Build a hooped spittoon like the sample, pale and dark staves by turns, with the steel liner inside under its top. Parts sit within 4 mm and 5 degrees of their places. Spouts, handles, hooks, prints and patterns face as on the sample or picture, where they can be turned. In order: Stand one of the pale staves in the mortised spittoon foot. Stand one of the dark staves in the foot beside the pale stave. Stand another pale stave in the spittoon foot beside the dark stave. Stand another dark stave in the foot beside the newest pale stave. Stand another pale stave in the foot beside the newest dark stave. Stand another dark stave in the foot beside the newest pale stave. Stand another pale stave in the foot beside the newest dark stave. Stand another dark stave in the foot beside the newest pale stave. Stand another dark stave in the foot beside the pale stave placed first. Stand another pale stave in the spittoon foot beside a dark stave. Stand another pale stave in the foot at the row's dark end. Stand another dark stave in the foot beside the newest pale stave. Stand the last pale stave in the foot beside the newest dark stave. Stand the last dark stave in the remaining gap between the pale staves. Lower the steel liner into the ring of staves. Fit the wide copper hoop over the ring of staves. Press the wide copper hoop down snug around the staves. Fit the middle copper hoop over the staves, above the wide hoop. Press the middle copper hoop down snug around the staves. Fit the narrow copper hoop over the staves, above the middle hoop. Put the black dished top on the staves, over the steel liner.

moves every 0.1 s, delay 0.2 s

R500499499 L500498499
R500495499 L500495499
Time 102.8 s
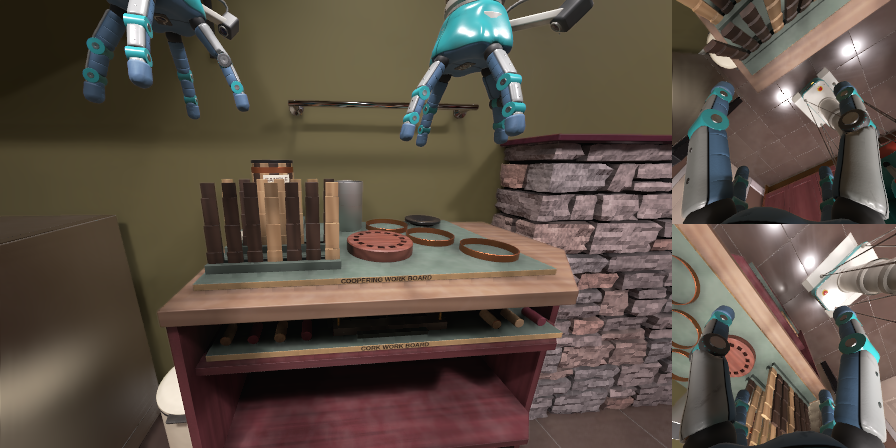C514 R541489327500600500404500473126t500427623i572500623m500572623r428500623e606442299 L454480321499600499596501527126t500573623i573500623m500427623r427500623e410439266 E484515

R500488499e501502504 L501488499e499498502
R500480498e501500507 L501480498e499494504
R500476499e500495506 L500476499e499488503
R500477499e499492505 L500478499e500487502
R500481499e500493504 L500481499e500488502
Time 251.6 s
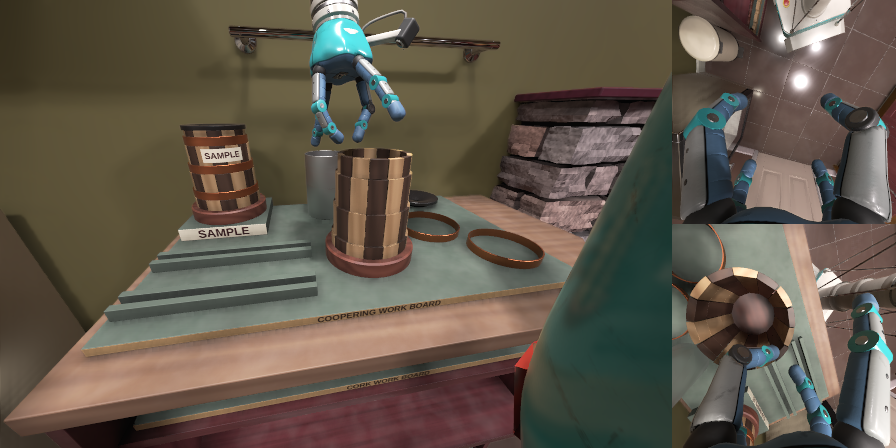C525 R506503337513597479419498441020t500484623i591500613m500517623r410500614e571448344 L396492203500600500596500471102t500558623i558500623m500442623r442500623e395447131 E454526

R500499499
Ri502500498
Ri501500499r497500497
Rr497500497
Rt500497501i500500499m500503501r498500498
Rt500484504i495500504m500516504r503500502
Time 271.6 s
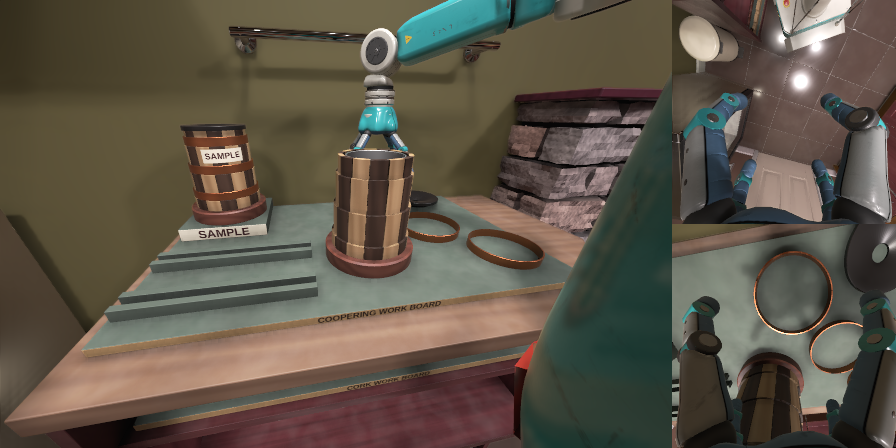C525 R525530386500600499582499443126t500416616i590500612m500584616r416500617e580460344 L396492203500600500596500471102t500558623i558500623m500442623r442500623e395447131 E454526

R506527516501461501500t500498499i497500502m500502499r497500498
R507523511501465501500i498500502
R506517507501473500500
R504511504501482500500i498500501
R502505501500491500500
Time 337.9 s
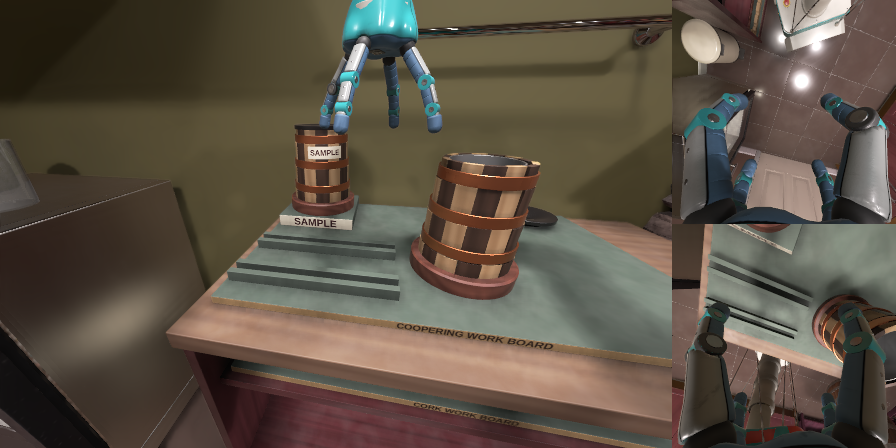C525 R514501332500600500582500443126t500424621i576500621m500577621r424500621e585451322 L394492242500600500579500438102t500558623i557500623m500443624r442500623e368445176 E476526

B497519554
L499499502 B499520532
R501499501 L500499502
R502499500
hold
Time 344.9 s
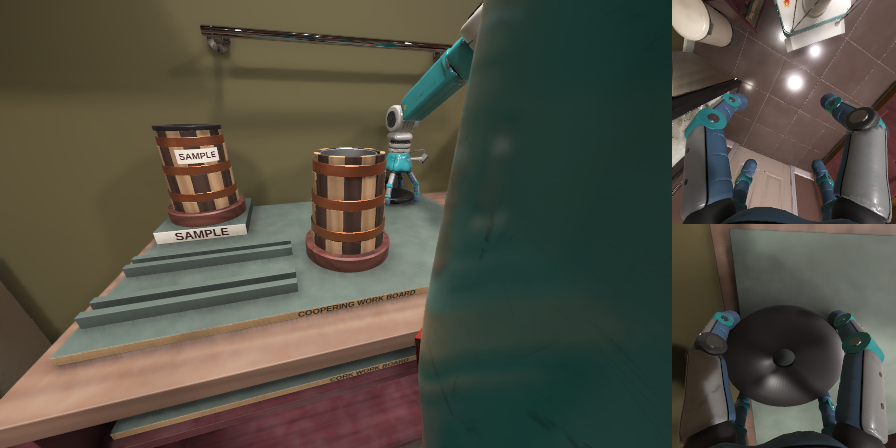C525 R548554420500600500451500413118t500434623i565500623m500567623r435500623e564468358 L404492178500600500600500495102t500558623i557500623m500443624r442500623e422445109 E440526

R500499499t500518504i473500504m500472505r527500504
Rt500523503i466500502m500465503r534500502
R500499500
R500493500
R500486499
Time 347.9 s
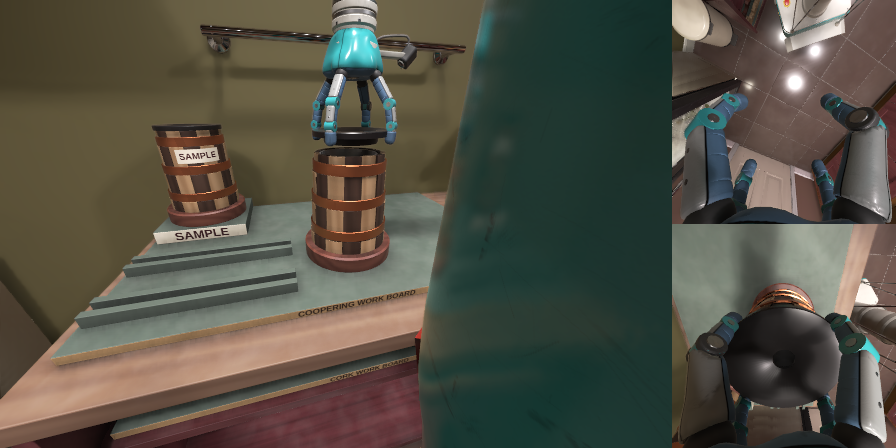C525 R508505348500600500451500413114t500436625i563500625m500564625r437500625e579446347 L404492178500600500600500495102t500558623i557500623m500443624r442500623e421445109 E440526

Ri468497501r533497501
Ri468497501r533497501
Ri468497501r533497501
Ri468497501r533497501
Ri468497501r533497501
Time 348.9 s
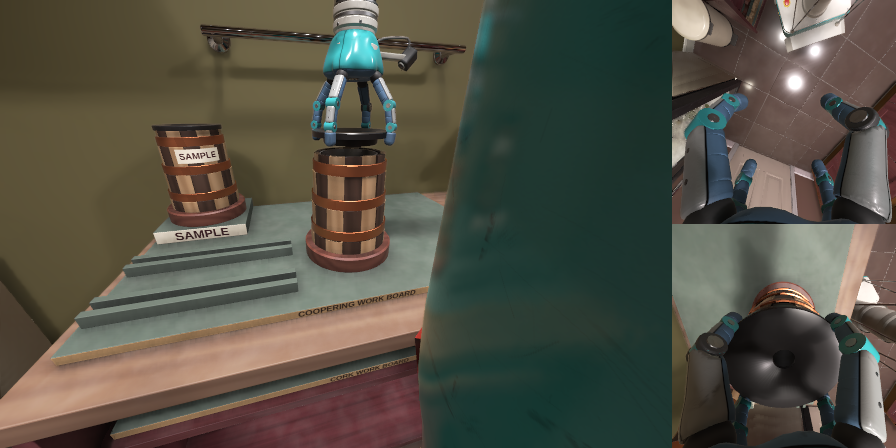C525 R508506348496600499451497413114t500436625i563500625m500564625r437500625e581446346 L404492178500600500600500495102t500558623i557500623m500443624r442500623e422445109 E440526

R500505501498500504500i468497501r533497501
R501505501i468497501r533497501
R501503500501500498500i468496501r533496501
R500502500502500495500i468496501r533496501
R499503499502500493500i468496501r533496501
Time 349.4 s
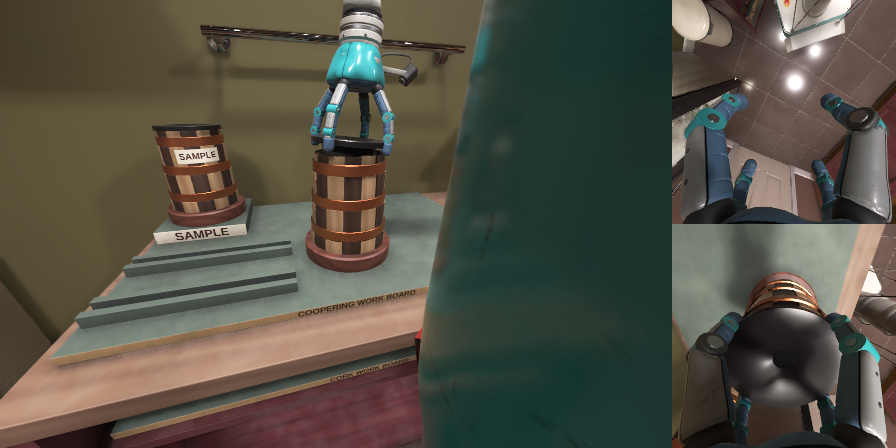C525 R507509348492600496452493413114t500436625i563500625m500564625r437500625e582445345 L404492178500600500600500495102t500558623i557500623m500443624r442500623e421445109 E440526

R499504499502500494500i468496501r533496501
R500505499i468496501r533496501
R501505499i467496501r533496501
R501503499500500500500i467496501r533496501
Ri468496501r533496501
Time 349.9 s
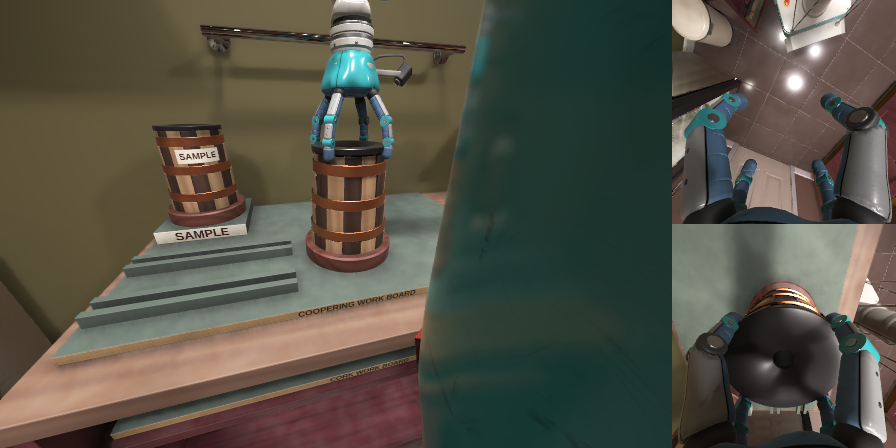C525 R507511348500600499451499413114t500436625i563500625m500564625r437500625e578447348 L404492178500600500600500495102t500558623i557500623m500443624r442500623e421445109 E440526

Ri468496501r533496501
R501500500i468496501r533496501
Rt500515502i476497502m500475502r525497502
R501499500t500505501i492499502m500492502r508499502
Rt500499500i501500500m500501500r499500500
R501498500t500498500i502500500m500502500r498500500
Rt500497501i503500501m500502501r498500501
Rt500497500i503500500m500503500r497500500
R500498499t500488495i513500495m500513495r487500495
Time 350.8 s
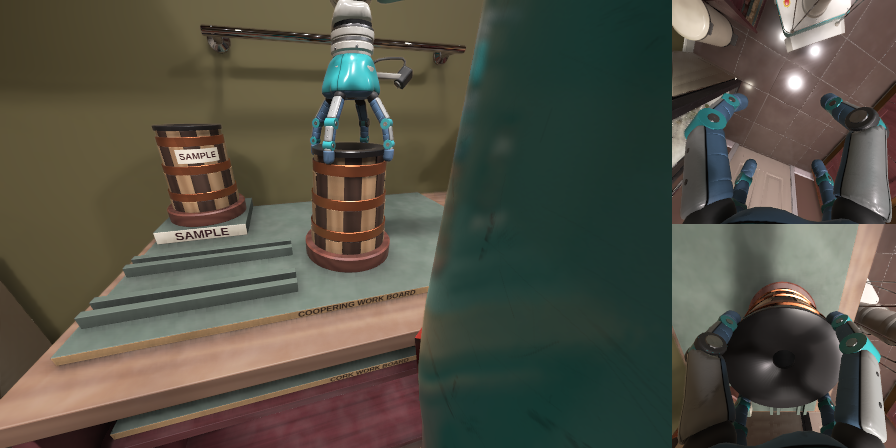C525 R507511348500600499451499413122t500432624i566500625m500568624r433500624e578447348 L404492178500600500600500495102t500558623i557500623m500443624r442500623e422445109 E440526

R500493499t500485493i514500493m500514493r485500493
R500486500i513500494m500511494
R501476500t500494496i507500496
R502467497r497500498
R505465491t500500499
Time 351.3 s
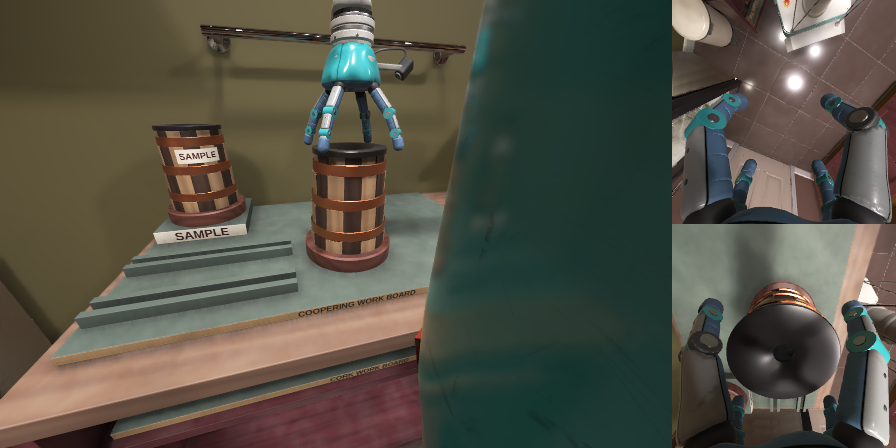C525 R507506348500600499451499413126t500417618i581500619m500581618r419500618e579446347 L404492178500600500600500495102t500558623i557500623m500443624r442500623e422445109 E440526

R509468484i501500499m500501499
R513474477
R515480474
R513486478e509500494
R508491486
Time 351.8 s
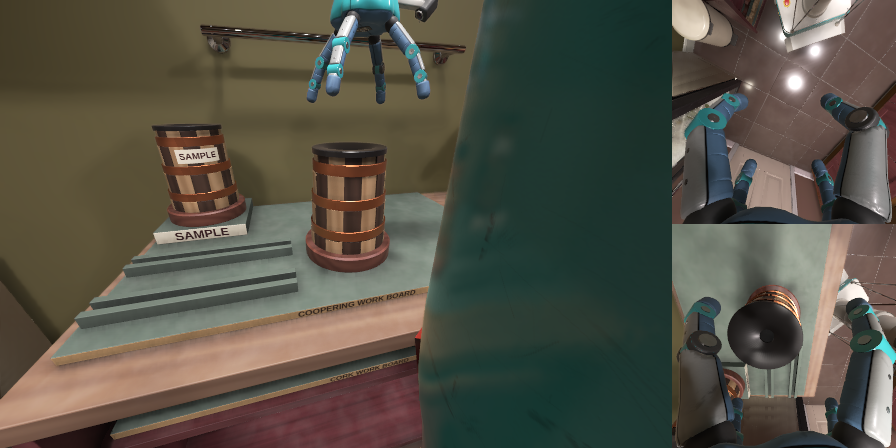C525 R512491339499600499451499413126t500417617i583500617m500583617r417500617e584443343 L404492178500600500600500495102t500558623i557500623m500443624r442500623e421445109 E440526

R503496494
R501499498
hold
hold
hold
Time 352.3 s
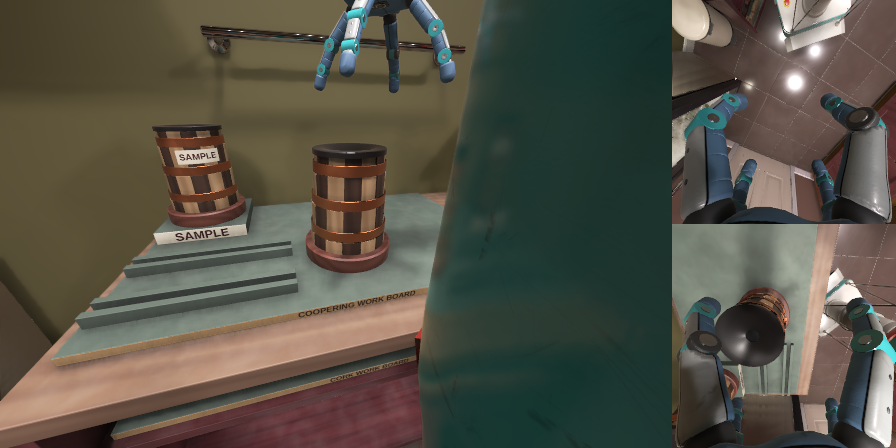C525 R514489335500600498451498413126t500417617i583500617m500583617r417500617e585444342 L404492178500600500600500495102t500558623i557500623m500443624r442500623e421445109 E440526

hold
R501499500
hold
hold
hold
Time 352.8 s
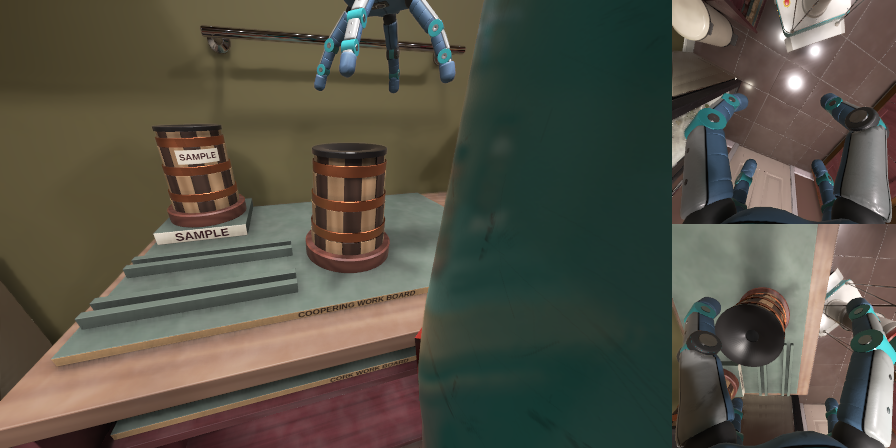C525 R514489335500600498451498413126t500417617i583500617m500583617r417500617e586444342 L404492178500600500600500495102t500558623i557500623m500443624r442500623e421445109 E440526

hold
hold
hold
hold
hold
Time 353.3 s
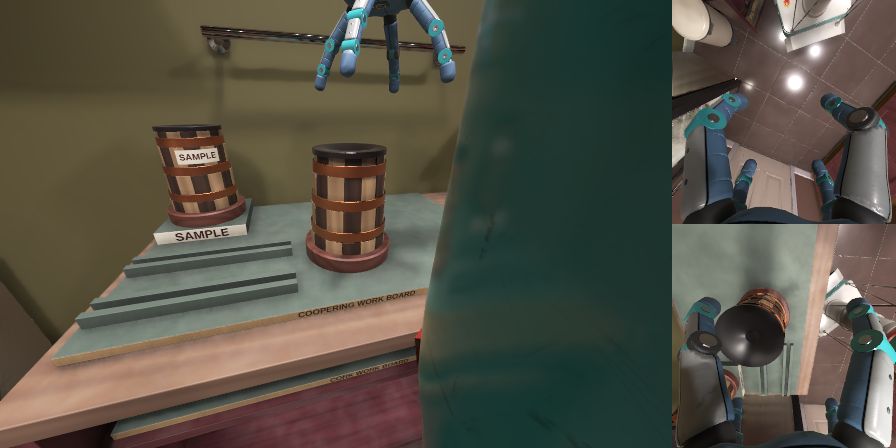C525 R514489335500600498451498413126t500417617i583500617m500583617r417500617e586444342 L404492178500600500600500495102t500558623i557500623m500443624r442500623e422445109 E440526

hold
hold
hold
hold
hold
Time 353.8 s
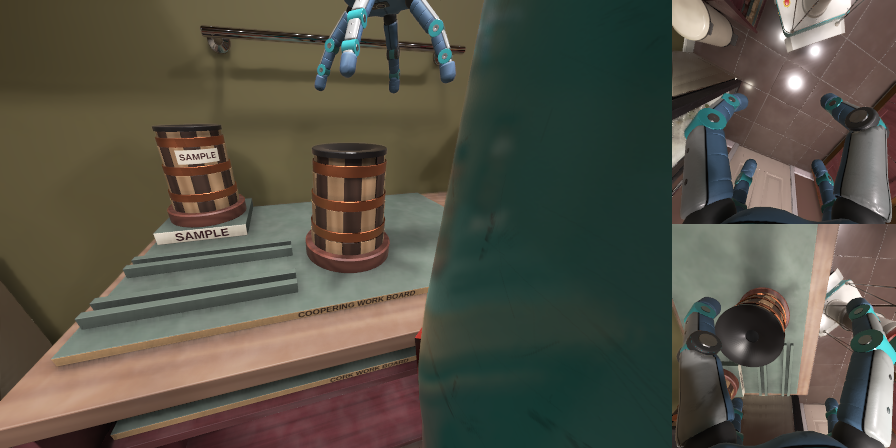C525 R514489335500600498451498413126t500417617i583500617m500583617r417500617e586444342 L404492178500600500600500495102t500558623i557500623m500443624r442500623e421445109 E440526

hold
hold
hold
hold
hold
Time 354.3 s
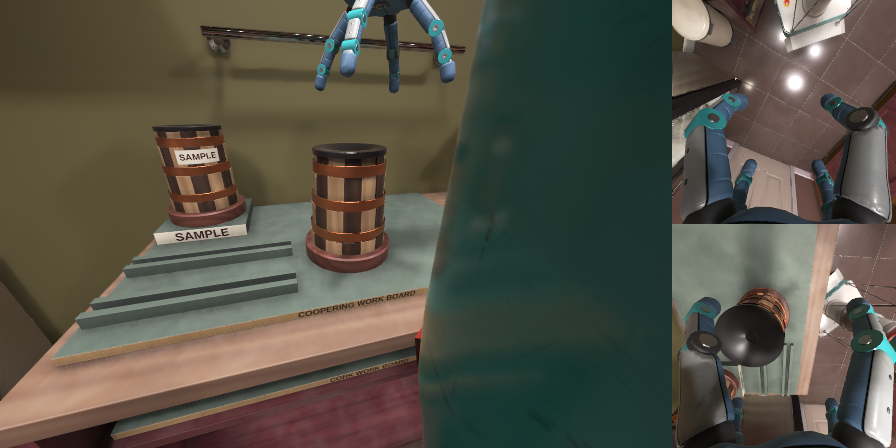C525 R514489335500600498451498413126t500417617i583500617m500583617r417500617e586444342 L404492178500600500600500495102t500558623i557500623m500443624r442500623e421445109 E440526

done
